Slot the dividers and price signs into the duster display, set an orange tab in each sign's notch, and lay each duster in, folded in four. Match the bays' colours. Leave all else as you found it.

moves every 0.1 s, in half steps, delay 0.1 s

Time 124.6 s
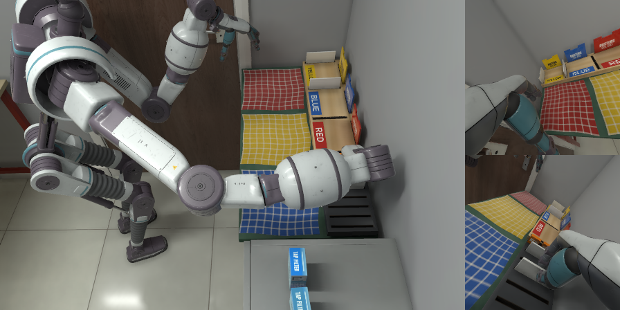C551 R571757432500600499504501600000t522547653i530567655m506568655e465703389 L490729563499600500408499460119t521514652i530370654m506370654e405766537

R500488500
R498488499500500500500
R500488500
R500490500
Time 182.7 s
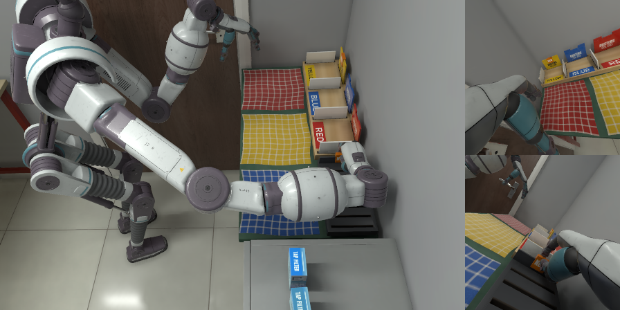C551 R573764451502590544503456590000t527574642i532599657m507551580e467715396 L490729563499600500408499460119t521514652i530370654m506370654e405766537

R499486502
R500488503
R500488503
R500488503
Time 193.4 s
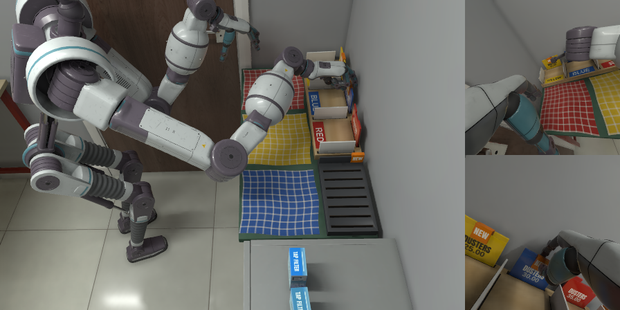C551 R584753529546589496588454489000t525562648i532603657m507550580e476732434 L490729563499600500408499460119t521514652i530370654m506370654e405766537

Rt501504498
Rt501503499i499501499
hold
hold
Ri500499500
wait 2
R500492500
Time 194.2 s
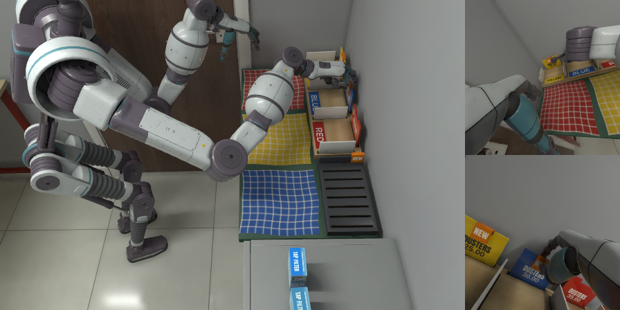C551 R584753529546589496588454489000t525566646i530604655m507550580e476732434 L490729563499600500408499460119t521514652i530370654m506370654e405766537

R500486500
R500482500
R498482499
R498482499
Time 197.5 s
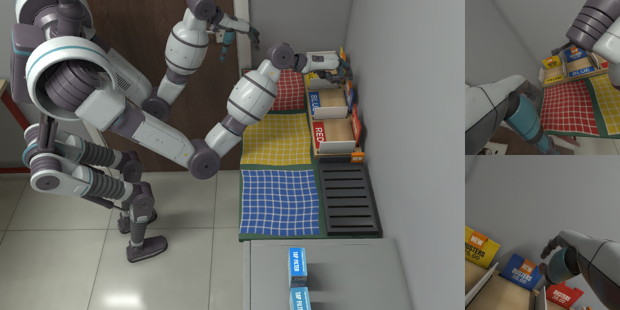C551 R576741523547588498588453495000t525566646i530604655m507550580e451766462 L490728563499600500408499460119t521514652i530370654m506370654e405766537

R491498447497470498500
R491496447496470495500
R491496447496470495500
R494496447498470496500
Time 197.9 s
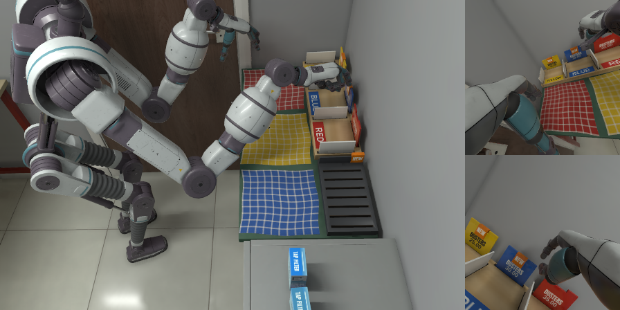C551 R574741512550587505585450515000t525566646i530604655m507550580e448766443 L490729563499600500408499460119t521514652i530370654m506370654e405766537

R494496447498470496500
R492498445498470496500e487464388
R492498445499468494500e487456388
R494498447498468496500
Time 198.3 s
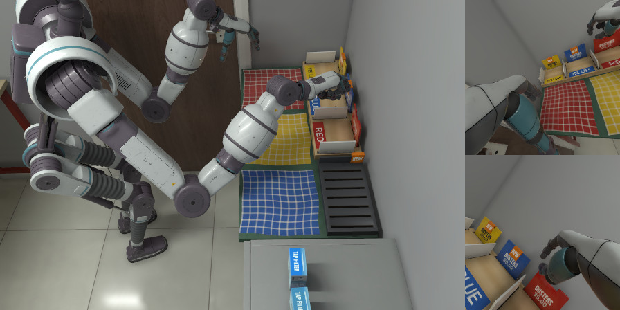C551 R572740501551585513578448534000t525566646i530604655m507550580e446761421 L490729563499600500408499460119t521514652i530370654m506370654e405766537

R494498447498470496500
R494496447498470496500
R495498448498470496500
R501500450498470496500
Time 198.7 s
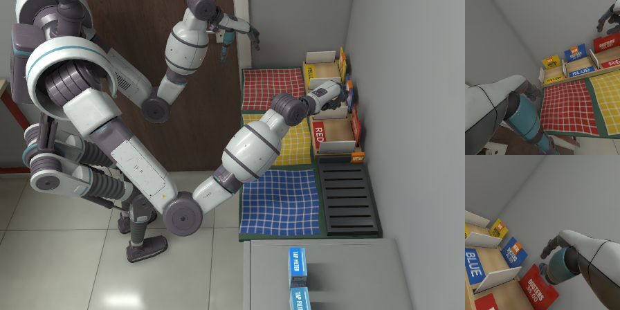C551 R571739491550584522567446552000t525566646i530604655m507550580e443750400 L490729563500600500408499460119t521514652i530370654m506370654e405766537

R508506451495470497500
R512508452493470495500
R516508453493472495500
R518510454493472495500
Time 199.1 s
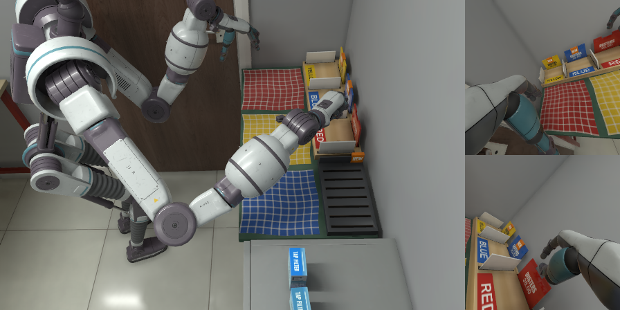C551 R571740481548583529552447567000t525566646i530604655m507550580e443734384 L490728563500600500408499460119t521514652i530370654m506370654e405766537

R517510456493472495500
R518508457493472495500
R517508458492472494500
R517510458492472494500
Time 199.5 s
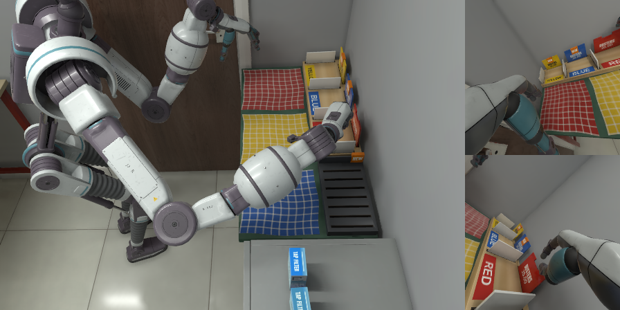C551 R575742471545582534534448579000t525566646i530604655m507550580e445731383 L490729563500600500408499460119t521514652i530370654m506370654e405766537

R516510457491472496500
R516508457491472496500
R517508458489472495500
R517510458489472495500
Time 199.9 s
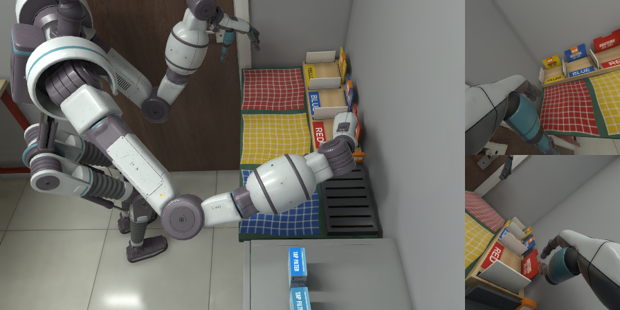C551 R578744463542582539514452587000t525566646i530604655m507550580e450731389 L490729563500600500408500460119t521514652i530370654m506370654e405766537

R517510458491472496500
R517514458491474496500
R520520465491478496500
R523532477494486498500
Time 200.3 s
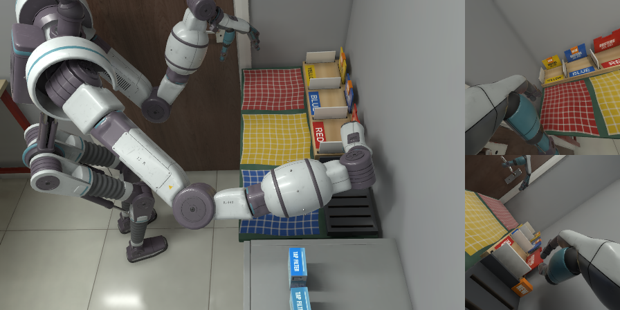C551 R581746454537583542493457590000t525566646i530604655m507550580e459727395 L490729563500600500408500460119t521514652i530370654m506370654e405766537

R525542489494494501500
R522540496
R517528497
R508516499
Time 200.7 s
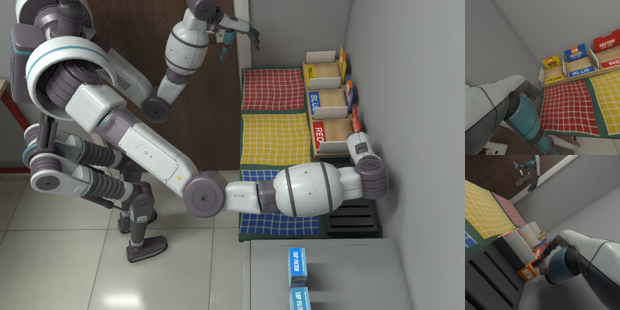C551 R586754451535583543486459590000t525566646i530604655m507550580e465725402 L490729563499600500408499460119t521514652i530370654m506370654e405766537

hold
R498500499
R498500499500500500500
hold
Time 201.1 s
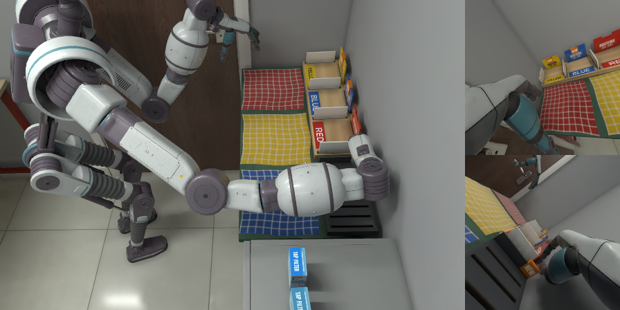C551 R587755451535584542486460591000t525566646i530604655m507550580e466725404 L490729563499600500408499460119t521514652i530370654m506370654e405766537

R503506500
R503510500
R501510498
R501510498
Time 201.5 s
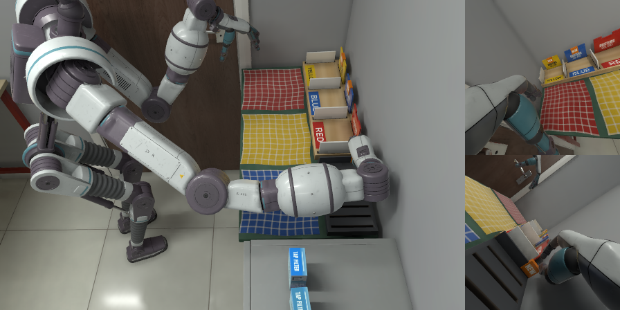C551 R587757451535583543486460590000t525566646i530604655m507550580e466725404 L490729563499600500408499460119t521514652i530370654m506370654e405766537

R501510498
R500512500
R500512500
R500512500
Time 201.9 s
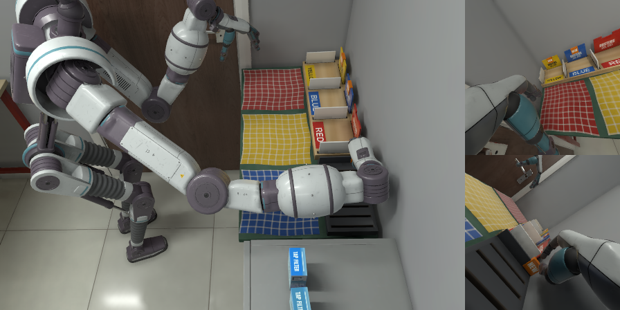C551 R587759450535583543486460590000t525566646i530604655m507550580e466726405 L490729563499600500408499460119t521514652i530370654m506370654e405766537

R500510500
R500510500
R500512500
R499512502
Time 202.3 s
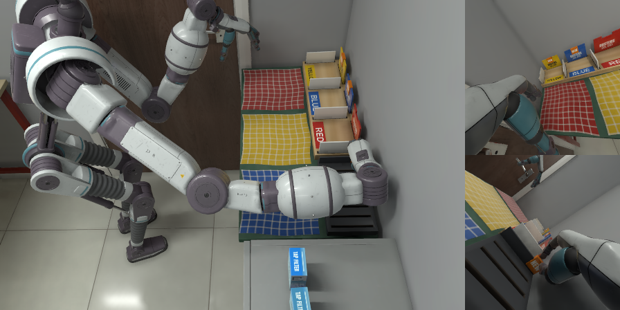C551 R587761450535584542486460591000t525566646i530604655m507550580e466727405 L490729563499600500408499460119t521514652i530370654m506370654e405766537

R499512502
R502508501
R502504501
R500502500
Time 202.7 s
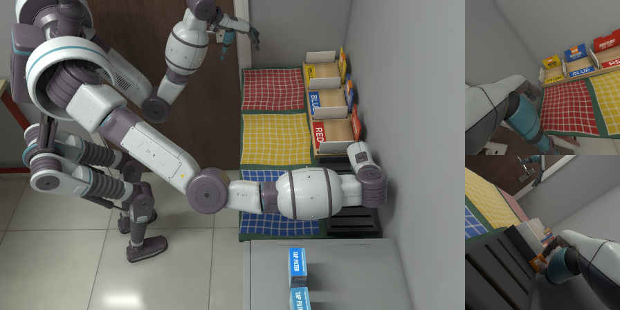C551 R587764450535583542486460590000t525566646i530604655m507550580e466727406 L490729563499600500408499460119t521514652i530370654m506370654e405766537

hold
hold
Rt502508495i500493500
Ri501497501
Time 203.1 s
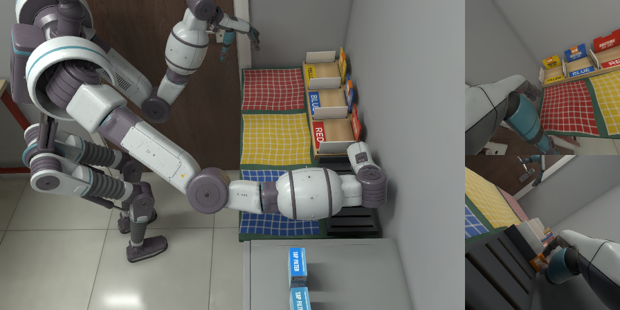C551 R587764450535584542486460591000t525566646i530604655m507550580e466727406 L490729563499600500408499460119t521514652i530370654m506370654e405766537

Ri501497501
Rt501505497i501497501
Rt501506496
Rt500507496i500495500
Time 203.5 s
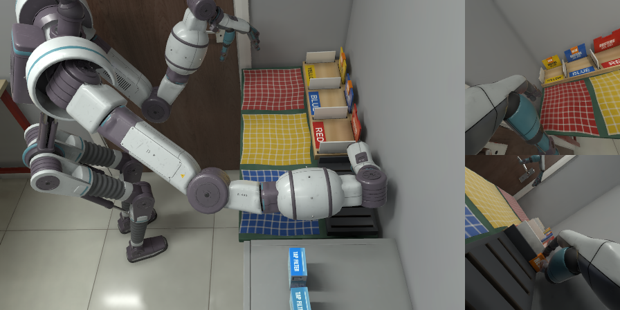C551 R587764450535584542486460591000t527572642i531600656m507550580e466727406 L490729563499600500408499460119t521514652i530370654m506370654e405766537

hold
Rt499505498i500496500
hold
hold
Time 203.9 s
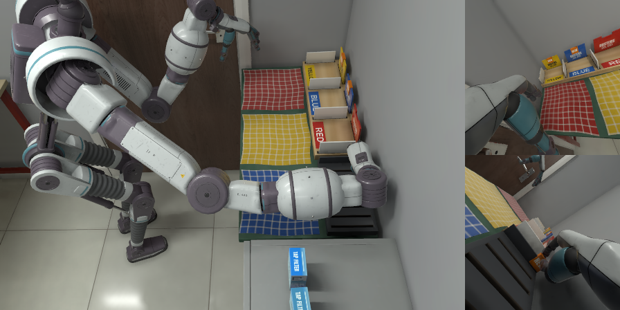C551 R587764450535584542486460591000t527574642i531599656m507550580e466727406 L490729563499600500408499460119t521514652i530370654m506370654e405766537

R500498500t498504499
R500492500
R499488502
R499488502e497494490
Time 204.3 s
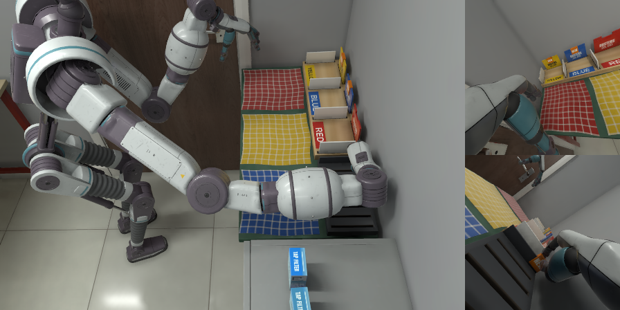C551 R587763450535584542486460591000t526573643i531599656m507551580e466727406 L490729563499600500408499460119t521514652i530370654m506370654e405766537

R499488502
R500486500
R500488500503500500500
R500488500
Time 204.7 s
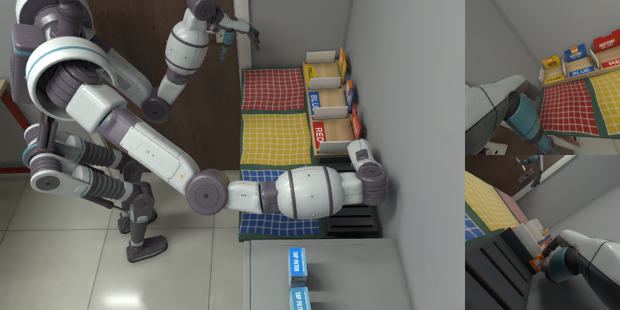C551 R587760450535583542486460591000t526573643i531599656m507551580e466726404 L490728563499600500408499460119t521514652i530370654m506370654e405766537

R500488500
R500488500
R499488502
R499488502
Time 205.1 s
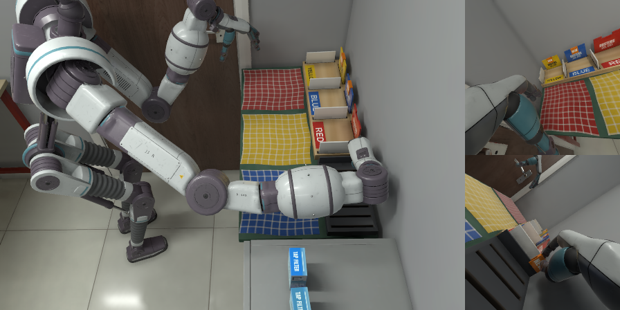C551 R587758450535583543487459590000t526573643i531599656m507551580e466726404 L490729563499600500408499460119t521514652i530370654m506370654e405766537

R500488500
R500488500
R498488499
R498488499
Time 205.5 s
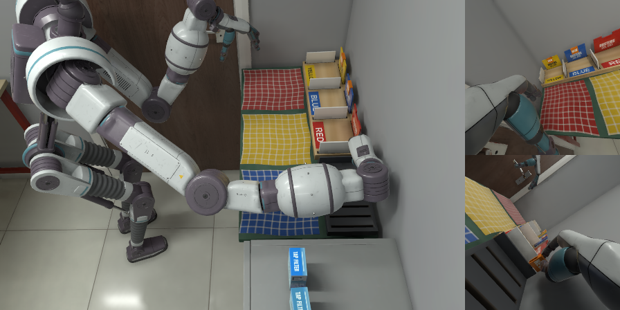C551 R587755450535583543486459590000t525573643i531599656m507551580e466725403 L490729563499600500408499460119t521514652i530370654m506370654e405766537

R500492500
R500496500
hold
R500500500
hold
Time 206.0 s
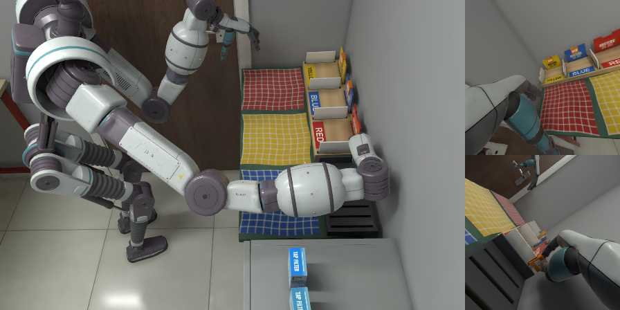C551 R587754450535583543486459590000t525573643i531599656m507551580e466725403 L490729563499600500408499460119t521514652i530370654m506370654e405766537

R497496500
R492490501
R484480501
R476468500
R470460501500502500500
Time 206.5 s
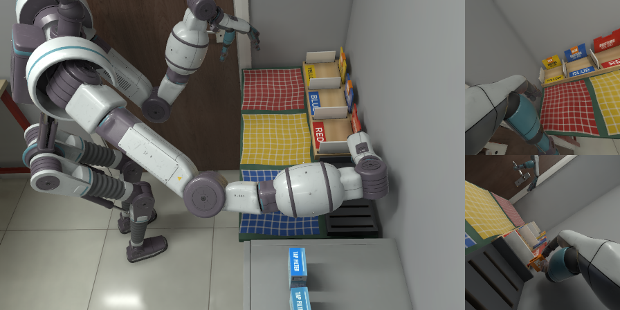C551 R585752451535583543487459590000t525573643i531599656m507551580e464725401 L490729563499600500408499460119t521514652i530370654m506370654e405766537

R466458503500506500500
R468464507500510500500e462500453
R477474511501516498500e461500455
R484484516503520500500
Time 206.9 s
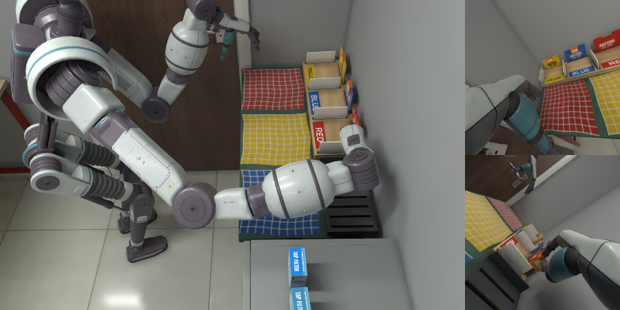C551 R579743451537583540491460591000t525573643i531599656m507551580e457725392 L490729563499600500408499460119t521514652i530370654m506370654e405766537

R486490517503524500500
R488492516501526498500
R488490516501526498500
R488490516501526498500
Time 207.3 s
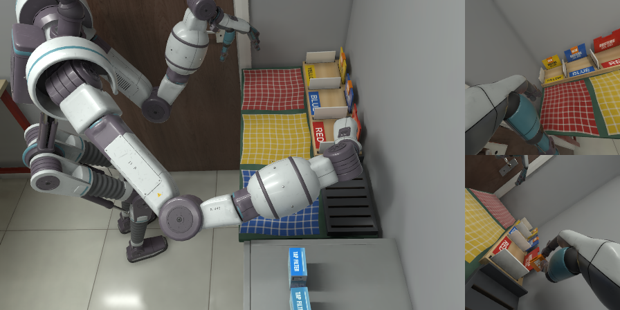C551 R576740454544583534507460591000t525573643i531599656m507551580e449726384 L490729563499600500408499460119t521514652i530370654m506370654e405766537

R490492517501526498500
R490492517501526498500
R490490517501526498500
R489490519501526498500
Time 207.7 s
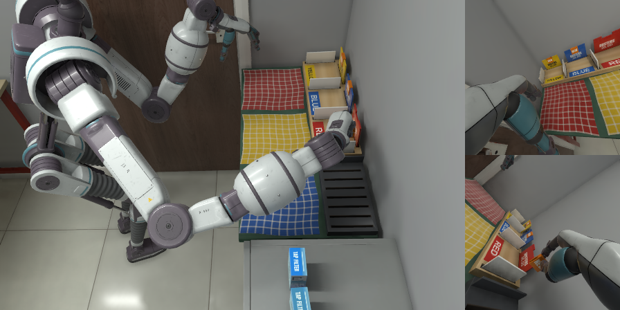C551 R574738457550583524525460588000t525573643i531599656m507551580e443724377 L490729563499600500408499460119t521514652i530370654m506370654e405766537

R489492519501526498500
R489492519500526497500
R489492519500526497500
R489490519501526498500
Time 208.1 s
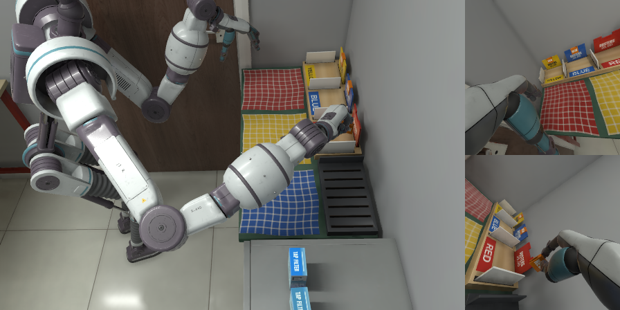C551 R572737461554583514541459582000t525573643i531599656m507551580e440718372 L490729563499600500408499460119t521514652i530370654m506370654e405766537

R489492519501526498500
R492492519500526497500
R494494518500526497500
R496494519501526498500
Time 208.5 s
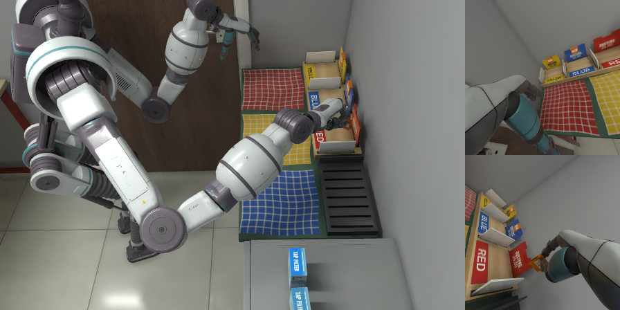C551 R570735464557582503556459572000t525573643i531599656m507551580e439724374 L490729563499600500408499460119t521514652i530370654m506370654e405766537

R499498522500528500500
R502498521498528499500
R504498522498528499500
R505498521498526499500
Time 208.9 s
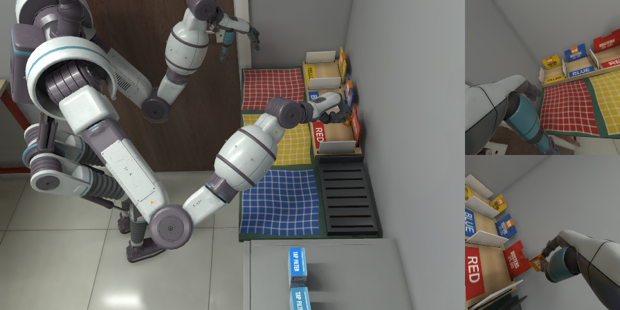C551 R569734468557582492568458559000t525573643i531599656m507551580e441737384 L490729563499600500408499460119t521514652i530370654m506370654e405766537

R504500522498526499500
R502502521498528499500
R502502521498528499500e526530560
R504500522497526500500
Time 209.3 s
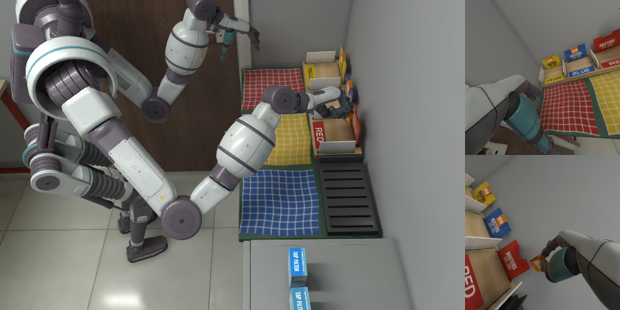C551 R570734472555581481578457545000t525573643i531599656m507551580e445746397 L490729563499600500408499460119t521514652i530370654m506370654e405766537

R504500522497526500500
R504502522500528500500
R504502522500528500500
R504500522497526500500
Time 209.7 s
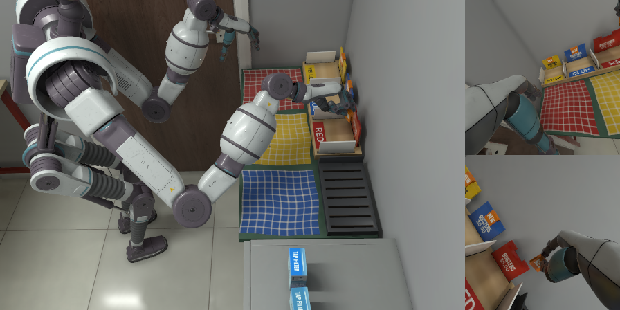C551 R571733476551581471586457528000t525573643i531599656m507551580e450751410 L490729563499600500408499460119t521514652i530370654m506370654e405766537

R504500522497526500500
R504502522497528500500
R507502522497526500500
R511506525499524502500
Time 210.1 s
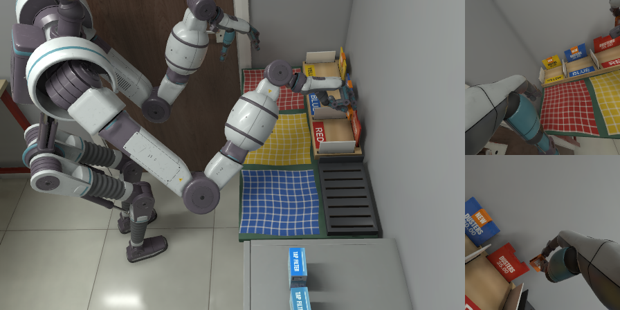C551 R571733480544581461589456511000t525573643i531599656m507551580e455754424 L490729563499600500408499460119t521514652i530370654m506370654e405766537

R520514527500518500500
R529520528498512499500
R536526525
R535524523
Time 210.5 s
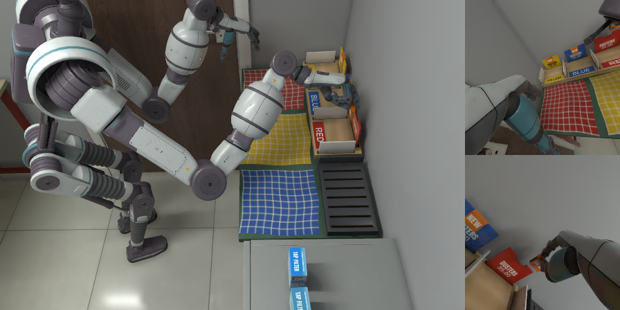C551 R575736485538581455590456498000t525573643i531599656m507551580e459755436 L490729563499600500408499460119t521514652i530370654m506370654e405766537

R526522516e508492513
R517512510
hold
hold
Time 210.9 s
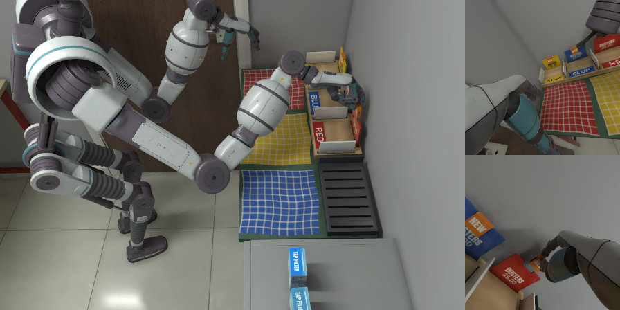C551 R581740489538580455590456498000t525573643i531599656m507551580e462753440 L491728563500600500408500460119t521514652i530370654m506370654e405766537

hold
hold
R500504503
R500506503
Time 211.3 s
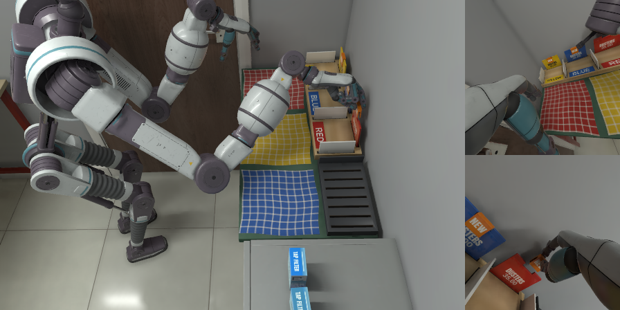C551 R581740489538580455590456498000t525573643i531599656m507551580e461753440 L490729563499600500408499460119t521514652i530370654m506370654e405766537

R500506503
R502506501
R502506501
R500506500
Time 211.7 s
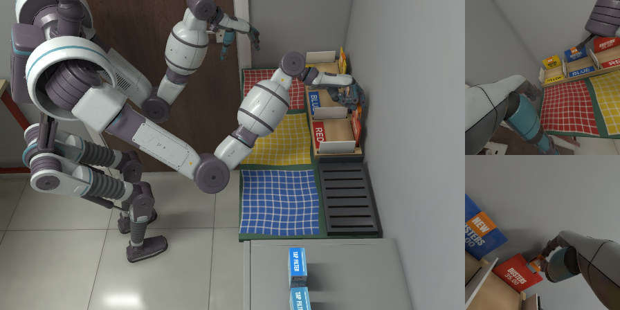C551 R581741489538580455590456498000t525573643i531599656m507551580e461754440 L490729563499600500408499460119t521514652i530370654m506370654e405766537

R499506502
R500508500
R500508500
R500506500
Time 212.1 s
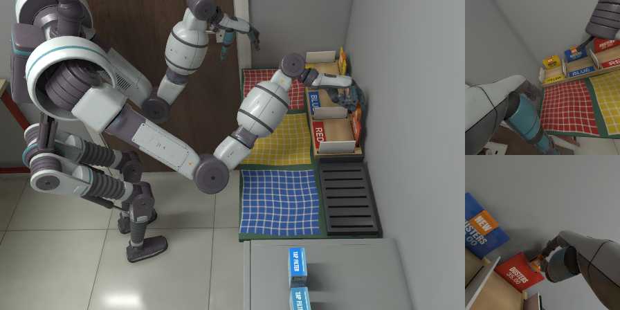C551 R581743489538580455590456498000t525573643i531599656m507551580e461754440 L490729563499600500408499460119t521514652i530370654m506370654e405766537

R500506500
R500508500
R500508500
R500506500
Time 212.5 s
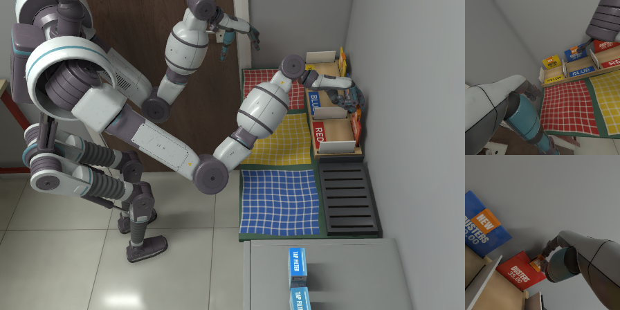C551 R581744489539580455590456498000t525573643i531599656m507551580e460755440 L490729563499600500408499460119t521514652i530370654m506370654e405766537

R500506500
R500508500
R500508500
R500508500
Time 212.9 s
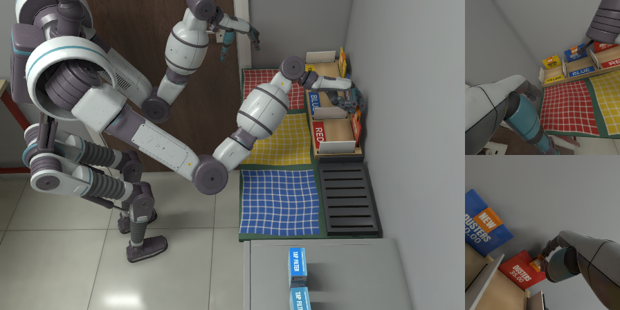C551 R581746489538580455590456498000t525573643i531599656m507551580e460755440 L490729563499600500408499460119t521514652i530370654m506370654e405766537

R500506500
R500506500t501500498
R500506500t501498499
R498508499t501498499
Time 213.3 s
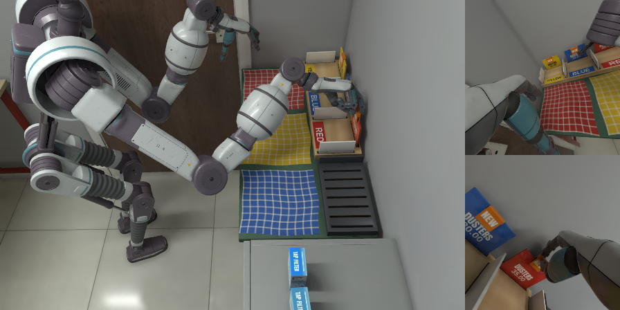C551 R581747489538580455590456498000t526572643i531598656m507550580e459756440 L490729563499600500408499460119t521514652i530370654m506370654e405766537

R498506499t501500498
R500506500t501503498
R500506500t501505498
R499508502
